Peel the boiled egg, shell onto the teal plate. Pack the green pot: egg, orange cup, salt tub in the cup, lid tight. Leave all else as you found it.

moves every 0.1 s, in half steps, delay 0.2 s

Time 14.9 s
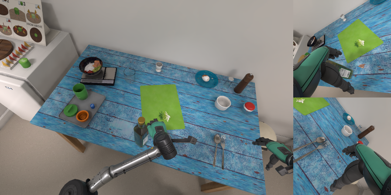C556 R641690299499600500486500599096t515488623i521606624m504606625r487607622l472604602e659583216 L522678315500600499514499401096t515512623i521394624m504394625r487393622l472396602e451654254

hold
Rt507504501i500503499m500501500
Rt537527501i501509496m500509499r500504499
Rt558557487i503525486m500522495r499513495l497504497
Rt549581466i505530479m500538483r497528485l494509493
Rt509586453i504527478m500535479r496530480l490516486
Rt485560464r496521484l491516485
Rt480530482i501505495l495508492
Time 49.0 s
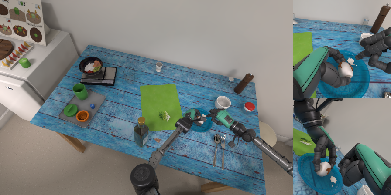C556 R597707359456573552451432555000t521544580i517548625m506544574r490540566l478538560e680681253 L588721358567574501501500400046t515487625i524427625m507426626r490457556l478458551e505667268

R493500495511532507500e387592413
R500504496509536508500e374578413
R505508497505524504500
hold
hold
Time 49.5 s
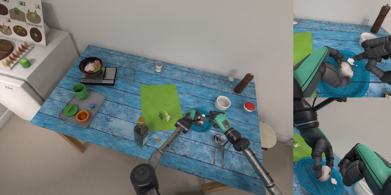C556 R597707358466567566470426560000t521544580i517548625m506544574r490540566l478538560e657698236 L588721358567574501501500400046t515487625i524427625m507426626r490457556l478458551e505667268

hold
R496510486
R495522471
R495526464
R495524468
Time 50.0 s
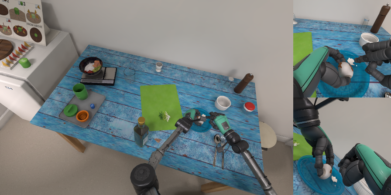C556 R596709355467567566470426560000t521544580i517548625m506544574r490540566l478538560e656699233 L588721358567574501501500400046t515487625i524427625m507426626r490457556l478458551e505667268

R492520486
R489518504
R489512509
R493508508
R499504510
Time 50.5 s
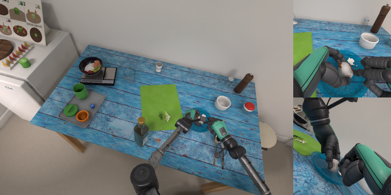C556 R594714353466567567470425560000t521544580i517548625m506544574r490540566l478538560e655700231 L588721359567574501501500400046t515487625i524427625m507426626r490457556l478458551e505667268

R502504515i500499500
R502506520
R499508519i500501500
R498508517i500502501
R496508514
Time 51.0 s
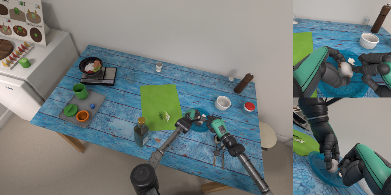C556 R594714356466566567470425559000t521544580i517547624m506544574r490540566l478538560e655699234 L587721358567574501501500400045t515487625i524427625m506425626r490457556l478458551e505667268

R496506514i500503501
R495506512i500502501 Lt501485498m500509497
hold
R499502503i499501500
R507492500
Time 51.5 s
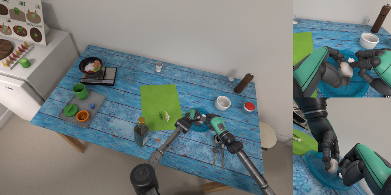C556 R594715359466567567470425560000t521544580i517549625m506544574r490540566l478538560e655698237 L587721359567574501501500400045t515487625i524427625m506426626r490457556l478458551e505667268

R516480500i500499500
R520466502
R515458503
R508470502
hold
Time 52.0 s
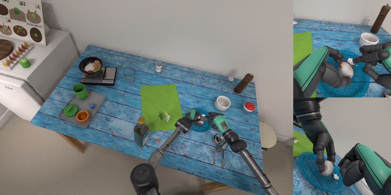C556 R598709359466567566470426560000t521544580i517549625m506544574r490540566l478538560e658698237 L588721358567574501501500400045t516488625i524427625m506426626r490457556l478458551e505667268

hold
hold
R524486502 L500498500
R549472502 L500494500502502503500
R561466502 L504492502512518514500
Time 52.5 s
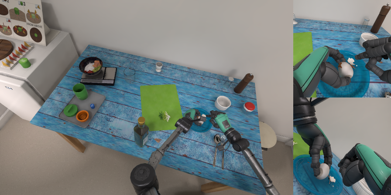C556 R600707360467567566470426560000t521544580i517548625m506544574r490540566l478538560e660697237 L588721358567574501501500400045t516488625i524427625m506426626r490457556l478458551e505667268

R557468502 L508490502523536524500
R533480502 L508490502529544530500
R512492500 L507492500530546531500
L505494501530546531500
L506494499529546530500
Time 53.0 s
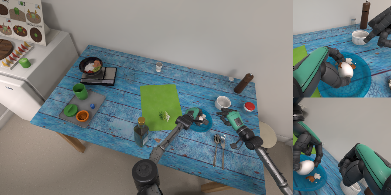C556 R611700360466567566470426560000t521544580i517548625m506544574r490540566l478538560e670694238 L589720359550587499470516406045t515488624i524428625m506426626r490457556l478458551e507662272

L508494498529546530500
L508496498530546531500
L508498498530546531500
L507498496530546531500
L506498494530546531500
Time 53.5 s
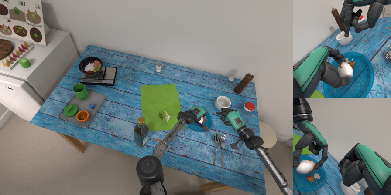C556 R611700360466567566470426560000t521544580i517548625m506544574r490540566l478538560e670694238 L590720359525596508428524435045t515488624i524428625m506426626r490457556l478458551e511661274

L506498494530546531500
L504502495530546531500
L505502493529546530500e510486510
L503502494527546531500e508484509
L501502495526542529500
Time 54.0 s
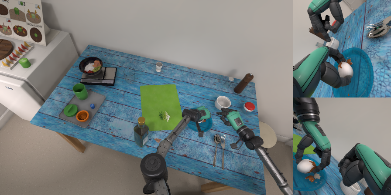C556 R611700360466567566470426560000t521544580i517548625m506544574r490540566l478538560e670694238 L590720358505596529403512478045t515488624i524428625m506426626r490457556l478458551e514658276

L500510496517526518500
L502508499
hold
L499506498498500501500
hold
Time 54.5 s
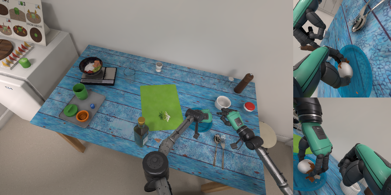C556 R611700360466567566470426560000t521544580i517548625m506544574r490540566l478538560e670694238 L590721358500591541400500499045t514488624i524428625m506426625r490457556l478458551e515658277

Lt503484498i499506499m500507498
Lt502488499i499505499m500506498
Lt501496500i500502500m500502500
Lt500501500i500499500m500499500
Lt500501500i500499500m500499500
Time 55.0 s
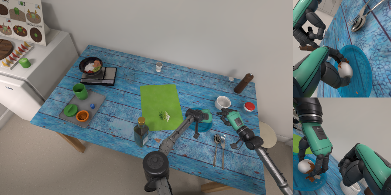C556 R611700360466567566470426560000t521544580i517548625m506544574r490540566l478538560e670694238 L590721358499591541400500499046t514488624i524428625m506426625r490457556l478458551e515657277

Lt500501500i500498500m500498500
Lt500502500i500497500m500498500
Lt500505500i500492500m500493500r500501501l500501501
Lt501509500i500486500m500487500r500501502l500500503
Lt501508500i500486500m500487500r500502506l500501504
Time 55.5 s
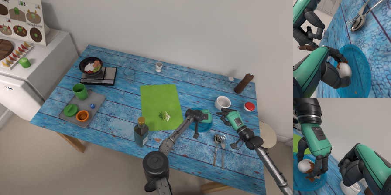C556 R611700360466567566470426560000t521544580i517548625m506544574r490540566l478538560e670694238 L590722358499592540400500499055t514492624i524423625m506421626r490457556l478459551e515658277

Lt501504500r500501504l501503504
Lt500499500r500503504l501502504
Lr500502503l501501504
L500498500r500501503
L500488496
